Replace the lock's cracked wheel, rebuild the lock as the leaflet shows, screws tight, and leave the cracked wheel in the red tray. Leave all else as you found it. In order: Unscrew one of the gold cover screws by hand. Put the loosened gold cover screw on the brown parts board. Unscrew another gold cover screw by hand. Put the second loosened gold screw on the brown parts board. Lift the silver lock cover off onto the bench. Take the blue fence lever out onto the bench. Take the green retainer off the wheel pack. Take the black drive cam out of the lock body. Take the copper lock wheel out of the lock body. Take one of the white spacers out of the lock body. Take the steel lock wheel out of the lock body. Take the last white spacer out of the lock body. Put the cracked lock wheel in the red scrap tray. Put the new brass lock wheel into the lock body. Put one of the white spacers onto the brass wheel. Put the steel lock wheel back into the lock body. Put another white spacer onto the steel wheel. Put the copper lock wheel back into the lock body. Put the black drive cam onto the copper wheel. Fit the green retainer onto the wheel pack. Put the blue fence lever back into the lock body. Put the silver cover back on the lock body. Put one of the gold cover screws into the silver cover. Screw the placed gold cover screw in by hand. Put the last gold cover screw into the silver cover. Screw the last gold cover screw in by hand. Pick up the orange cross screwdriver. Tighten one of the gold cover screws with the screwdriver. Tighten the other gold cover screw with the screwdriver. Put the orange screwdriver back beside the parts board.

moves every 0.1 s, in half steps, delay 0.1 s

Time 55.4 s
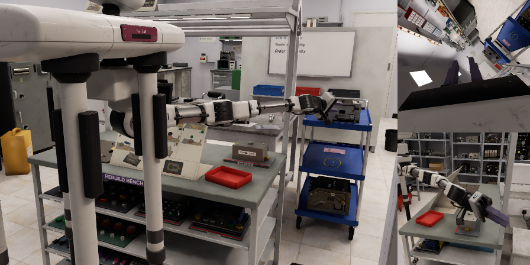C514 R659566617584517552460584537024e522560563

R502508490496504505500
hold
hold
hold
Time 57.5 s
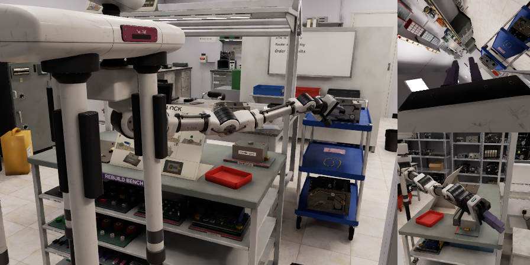C514 R660569614584524548456583535024e525568557

R506486496468494473500
R510476492445490456500
R512466488426490440500
R510466487415492435500
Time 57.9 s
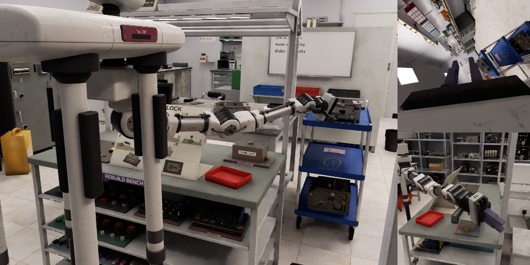C514 R661566613586519547473596512024e526568556

R510470487410496437500
R510474483407500443500
R509484480408502447500
R506498481403502456500
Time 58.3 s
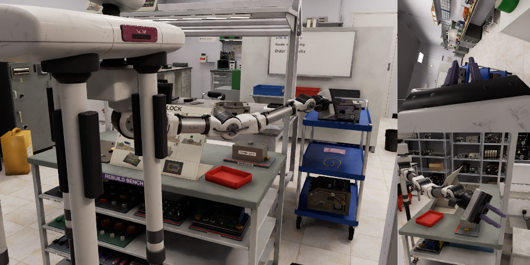C514 R663559610591508541517583446024e527570553

R505516480397500465500
R498536479394496476500
R495556478396494488500
R490560484413488498500
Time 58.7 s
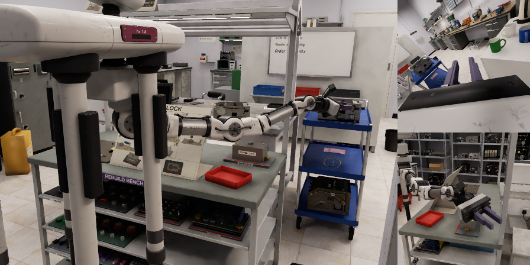C514 R664563605593513534532515407024e529572548

R485556489431486506500
R483554490440486510500
R479558488443486514500
R463580481444482527500
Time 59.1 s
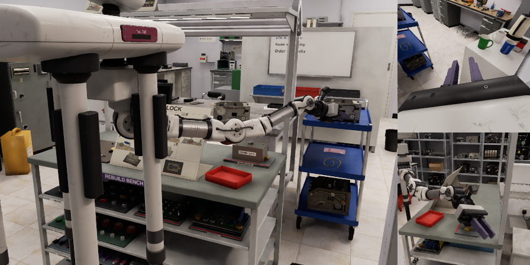C514 R661575602589534530542464417024e530574544

R443598476446480541500
R444584479464486541500
R456554485482496531500
R477526492494500517500
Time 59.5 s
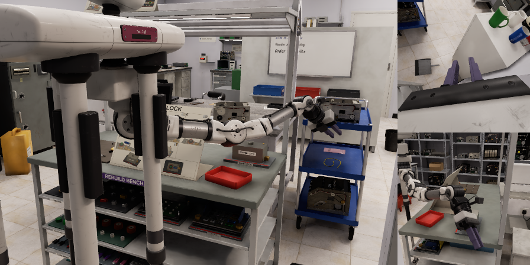C514 R650593598573564523563451440024e530575543

R493508497499500506500
hold
hold
Re504494495
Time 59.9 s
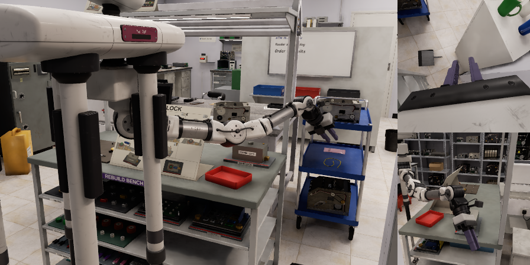C514 R647597597568570521567454441024e530575543

Re508488488
Re510486483
Re511484481
Re512482479
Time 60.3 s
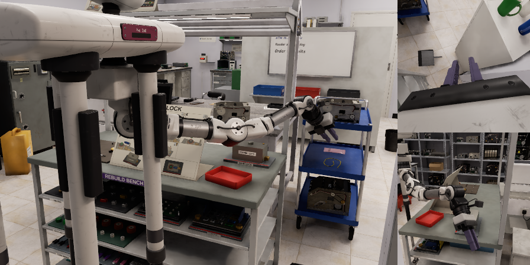C514 R647596597568570521566454441024e531573541

Re512478479
R500500500e510480483
Re507480484
Re507478485
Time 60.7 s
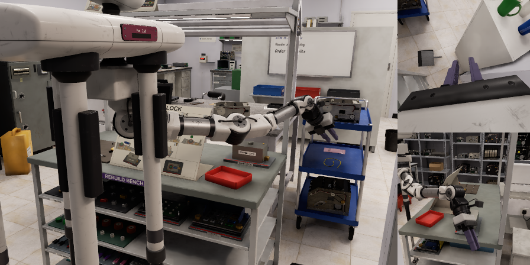C514 R648596597568570521566454441024e533569536

R500500500e508472488
Re507472490
Re506472492
R501500498e505474494
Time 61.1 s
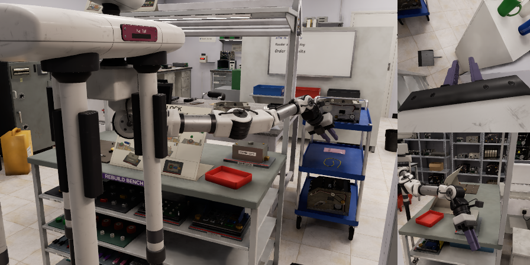C514 R647596597568570521566454441024e534563533

Re504472495
hold
hold
Re501478503
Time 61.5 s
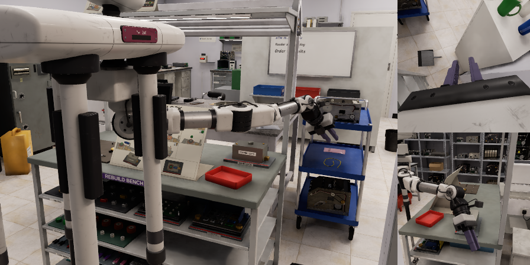C514 R648596597568570521566454441024e535558532

Re501478503
Re501478503
Re501478503
Re501478503
Re501478503
Re501478503
B497502500
B488509500
B476519500
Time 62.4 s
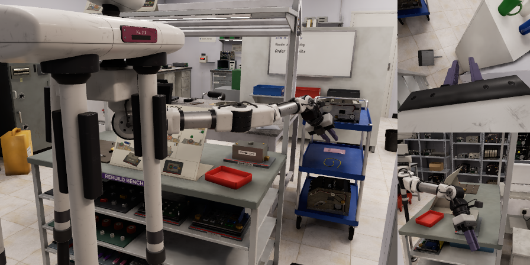C514 R647597597568571521567454441024e534558532

B468526500
B467526500
B474521500
B486511500
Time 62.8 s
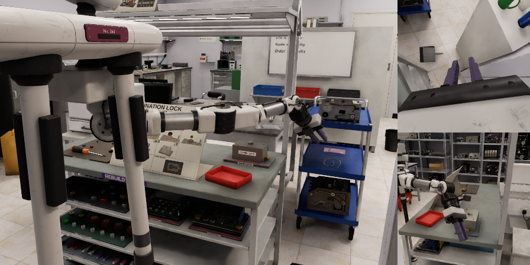C514 R631596589568570521566454441024e520558525

hold
hold
hold
hold
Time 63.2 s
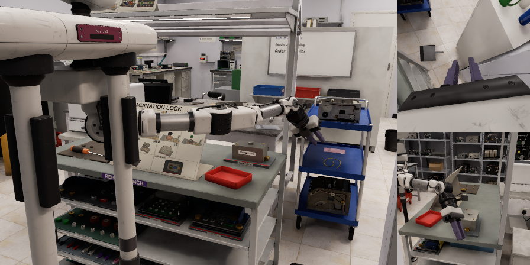C514 R630597588568570521566454441024e516558522

hold
hold
R487502505506508505500
R467502509514520513500
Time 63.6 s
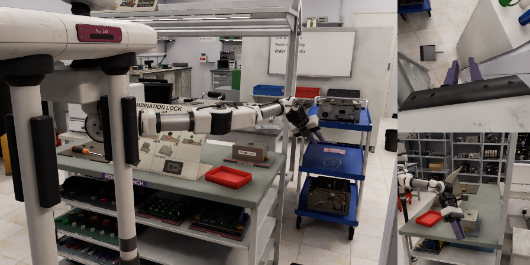C514 R629597588568571521566455440024e517558523

R439502518525536527500
R412506528535552538500
R391508536542570543500e500500489
R380508538542582548500e498498499
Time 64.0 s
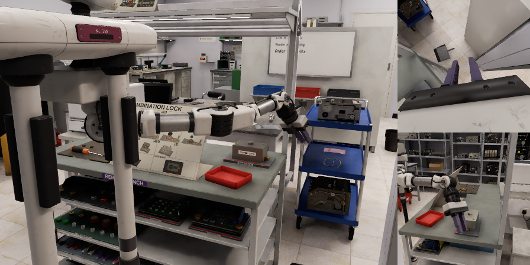C514 R614597593558580518549484415024e517558519

R374508540539586549500e499500513
R372508541535590549500e496506523
R372508541528594545500e493510530
R372508541522596543500e492512536
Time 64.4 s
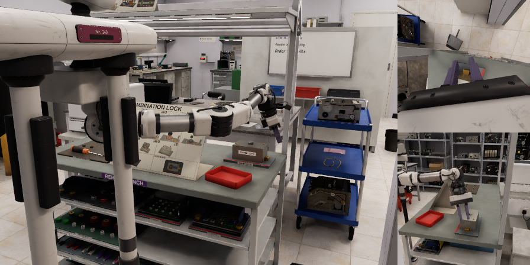C514 R587598602537592511484518403024e517559520

R372508541516598542500e489516543
R374506542511598540500e487516544
R382504539506592536500e487514543
R396502532500580529500
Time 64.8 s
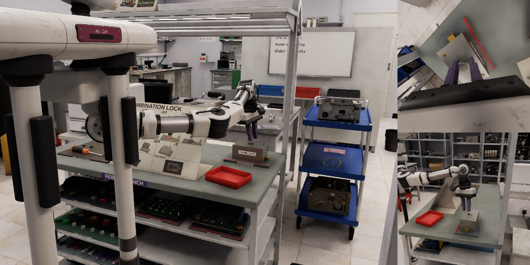C514 R560600611513599504420513442024e515562529

R426502523497558521500
R454502514498536514500
R478500505499516508500
hold
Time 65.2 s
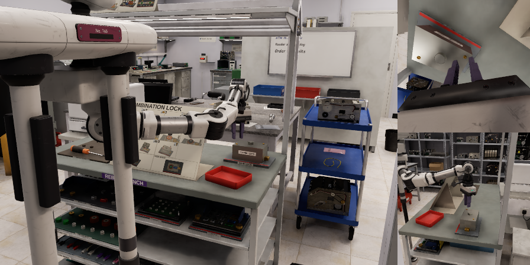C514 R546600615500600500403500476024e513565535

R500500500500500500500
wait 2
R501514498500524500495
R501528498500546500500
R501532498500538500500e501516498
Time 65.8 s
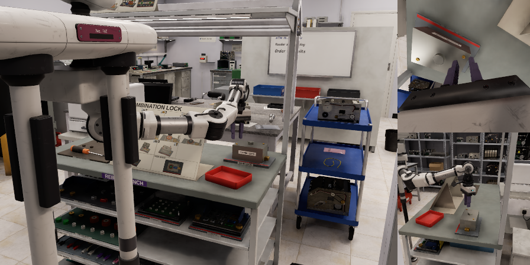C514 R546601615500600500401500484024e513566535

R501526498500520500500
R501516498
R500508500500502500481
hold
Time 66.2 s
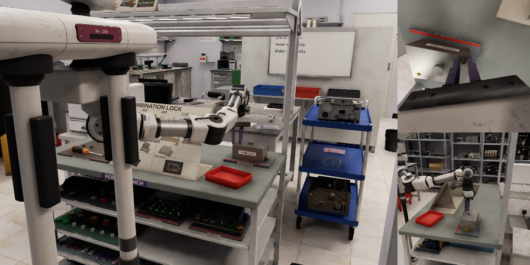C514 R546606615500600500400500503019e513569534

hold
hold
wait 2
R501502503500450500500
R501502503500400500500e502488495
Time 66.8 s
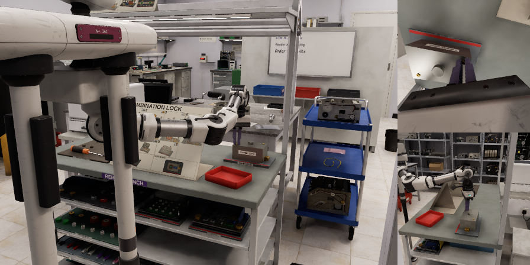C514 R546607615500600500400500498008e513569534

R501502503500384500500
R501502503500382500500
R501502503500382500500e502490495
R501502503499382502500
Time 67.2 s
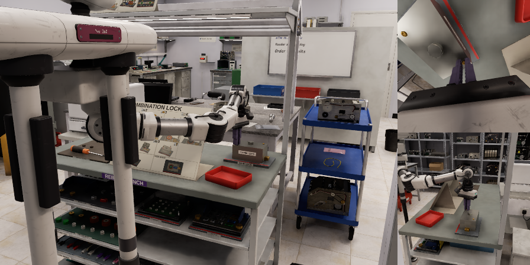C514 R546607615500600500437500423008e513567534

R501502503499382502500e501488498
R501502503500382500500
R502502501500382500500
R502502501500382500500e502490495
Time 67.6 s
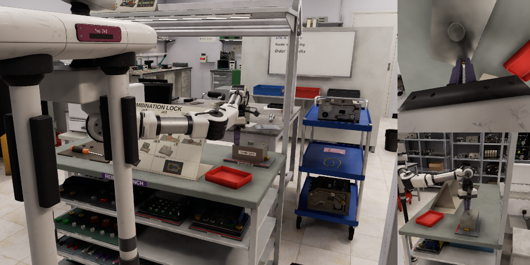C514 R546607615500600500520500402008e514565533

R501502503500382500500
R501502503500382500500
R501502503499382502500e500490500
R502502501499382502500
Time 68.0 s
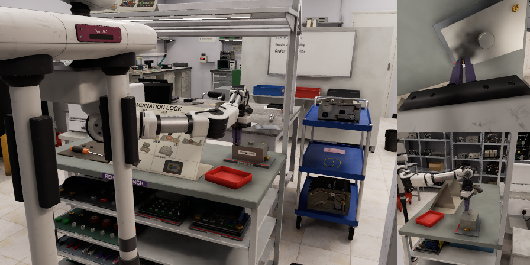C514 R546606615500600500588500453008e514564532

R502502501500382500500e502490496
R502502501500382500500
R501502503500382500500
R501502503500382500500e500494496
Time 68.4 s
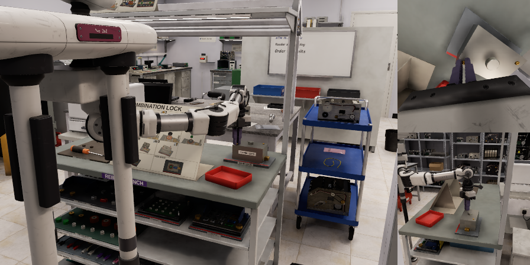C514 R546606615500600500592500539008e514561532

R502502501500382500500
R502504501500382500500
R502504501500384500500e502490496
R502504501500384500500
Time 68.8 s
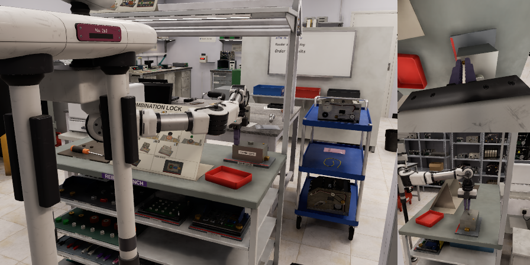C514 R546606615500600500528500596008e514561532

R502504501500382500500
R502504501500382500500
R502504501500384500500e501494498
R502504501500392500510
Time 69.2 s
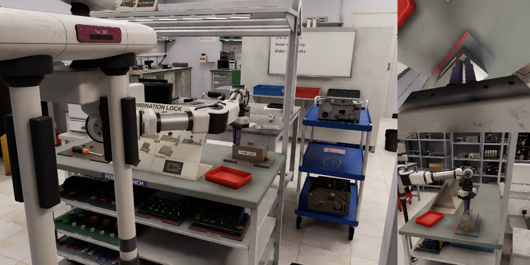C514 R546606615500600500443500582008e514560532

R502504501500432500508
R502504501500484500500
R502504501500546500500
R499502502500592500500e499502502
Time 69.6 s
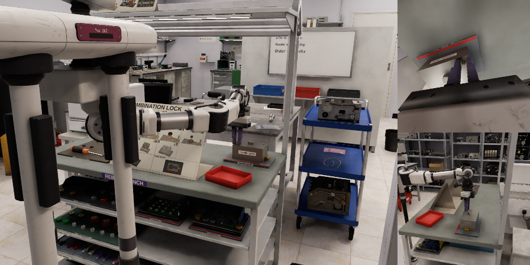C514 R546607615500600500419500558016e514559531

R499502502500612500500
R500502500501618498500e502498501
R500502500501618498500
R502502501500616500500
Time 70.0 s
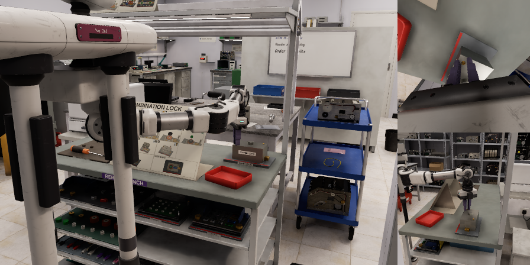C514 R546607615500600500490500599016e514559532

R502502501500616500500e498506504
R500502500500618500500
R500502500500618500500e499506502
R500502500500616500500
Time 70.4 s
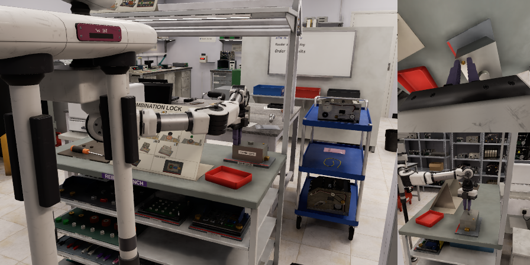C514 R546607615500600500571500571016e514561532

R499502502500616500500e499504502
R499502502500616500500
R499502502501616498500
R500502500501618498500e500508500
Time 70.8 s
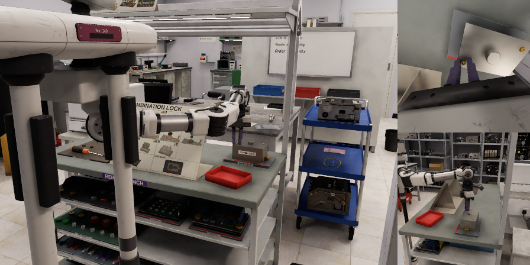C514 R546607615500600500600500491016e514562532

R500502500500618500500
R500502500500616500500e499504502
R502502501500616500500
R502502501501618498500
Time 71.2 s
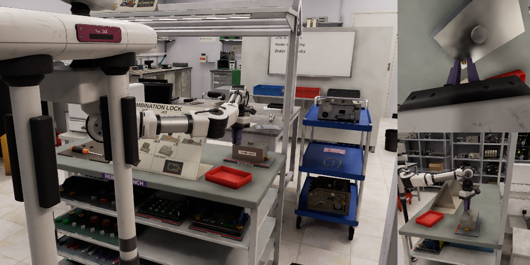C514 R545607615500600500556500417016e514564533

R500502500501618498500e500506500
R502502501501616498500
R503500499500616500500
R502502501500618500500e497510503
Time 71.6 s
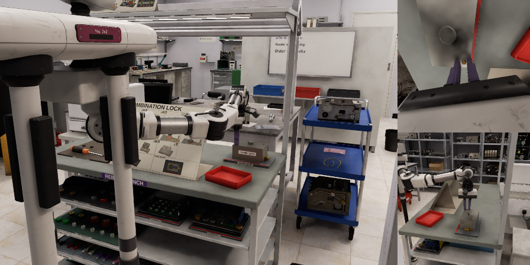C514 R546607615500600500471500404016e513565533

R500502500501618498500
R501500498501616498500e499510502
R500500500500616500500
R499500502500610500484e497510503
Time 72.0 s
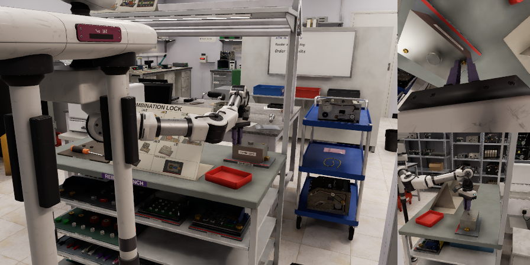C514 R546607615500600500408500462016e513568534

R499502502501568498500
R501500498501524498500
R500500500500504500500
hold
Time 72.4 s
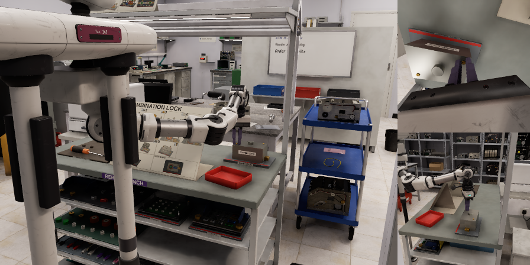C514 R546607615500600500400500503009e513569534

hold
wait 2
R500500500500450500500
R500500500500402500500e503488493
R500500500500386500500
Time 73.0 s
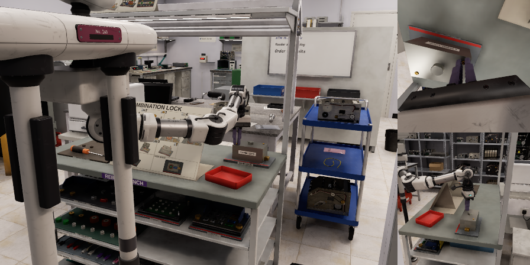C514 R546607615500600500401500488008e513569534

R502500501499384502500
R502500501499382502500e502488501
R502500501500382500500
R502500501500384500500e502486495
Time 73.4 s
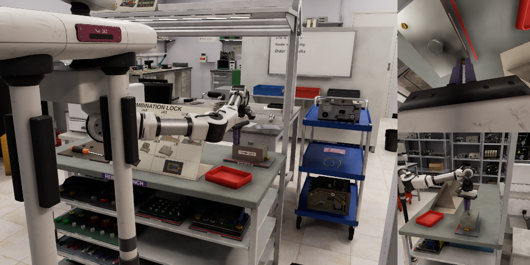C514 R545607615499600500446500416008e513566533

R502500501500384500500
R502502501500382500500
R502502501500382500500e503488499
R502502501500384500500
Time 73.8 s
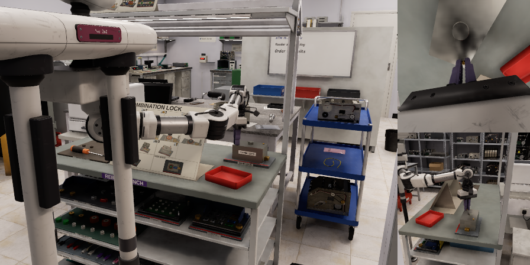C514 R545607615500600500531500405008e514565533

R502502501500384500500
R501502503500382500500e501490498
R501502503500382500500
R501502503500384500500
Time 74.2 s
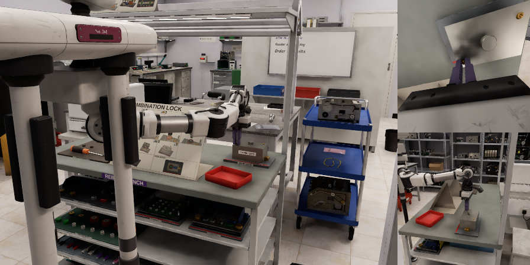C514 R546607615500600500593500464008e514562532

R501502503500384500500e501492498
R501502503500382500500
R501502503500382500500
R501502503500384500500e500496500
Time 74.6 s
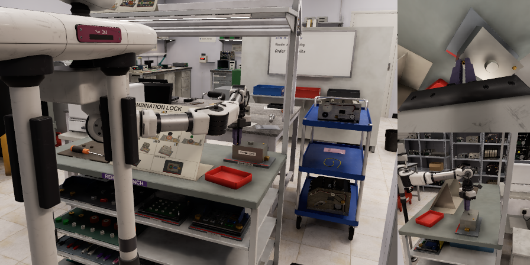C514 R546607615500600500587500549008e514561532

R499502502500384500500
R499502502500382500500e501494498
R499502502500382500500
R499502502500382500500e501494498
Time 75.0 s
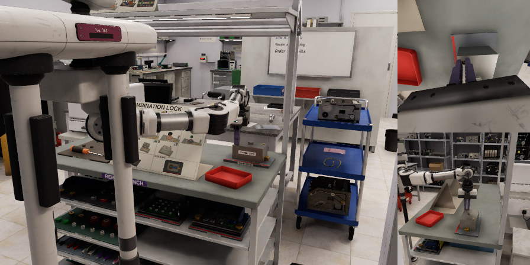C514 R546607615500600500517500599008e514560532

R500502500499384502500
R500502500499384502500
R500502500500390500510e502496501
R500502500500432500508
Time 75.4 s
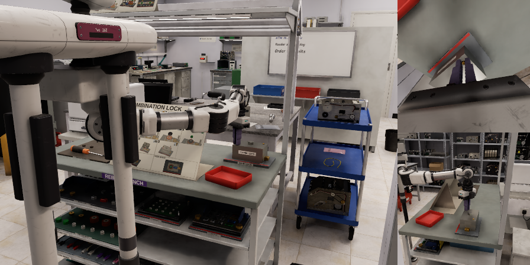C514 R546606615500600500434500575008e514559532

R500502500500486500500
R500502500500546500500
R500502500500592500500e499502497
R500500500500612500500
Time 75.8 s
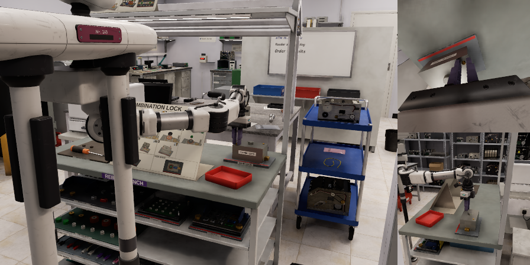C514 R546607615500600500424500565016e514559531

R500500500500616500500
R500502500500618500500e500500500
R500500500501618498500
R503500499501618498500
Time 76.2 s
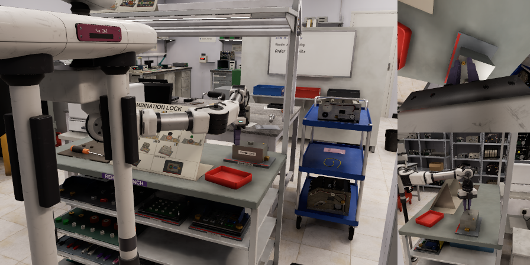C514 R545607615499600500500500600016e514559532

R502500501500616500500
R500500500500616500500e499500502
R499500502500616500500
R500502500500618500500
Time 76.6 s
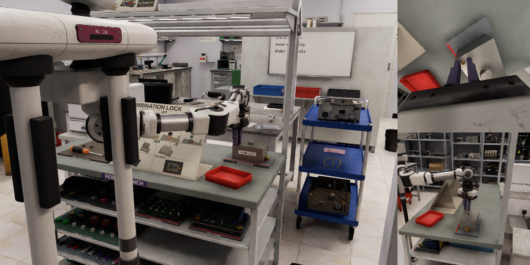C514 R546607615500600500578500563016e514561532

R500502500500618500500e499504502
R500500500500616500500
R500500500501616498500
R500502500501616498500e499510497
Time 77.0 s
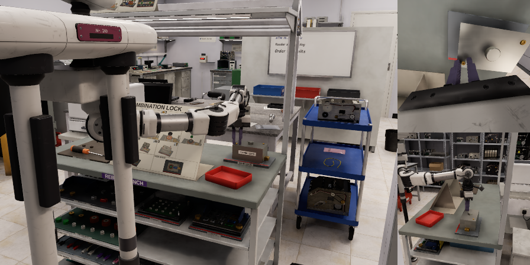C514 R546607615500600500598500480016e514562532

R500500500500616500500
R500500500502618501500e500506500
R500502500503618499500
R503500499500616500500
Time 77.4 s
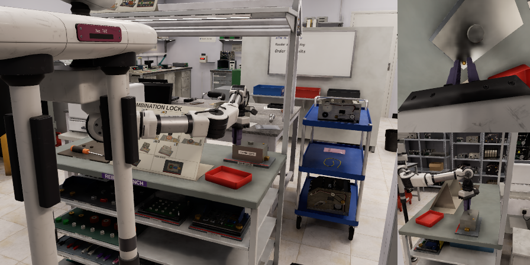C514 R546607615500600500546500411016e514564533

R500500500500616500500e498506504
R499500502500616500500
R500500500501618498500
R500502500500618500500e498508504
